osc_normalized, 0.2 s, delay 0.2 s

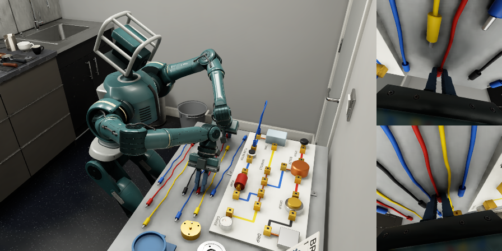R 463 -283 15, 0 -52 -85, 100 0 0, 12. L 463 87 16, 0 53 -85, -100 -1 0, 12. Base. Camera 756 -1089 844, -32 78 -54, 93 37 -2

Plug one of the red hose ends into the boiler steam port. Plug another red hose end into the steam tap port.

[-0.002, 0.002, 0.053, 0.051, -0.034, -0.034, 0.99, -0.002, 0.004, 0.055, -0.053, -0.023, 0.028, 1.00, 0.000, 0.000, 0.000]
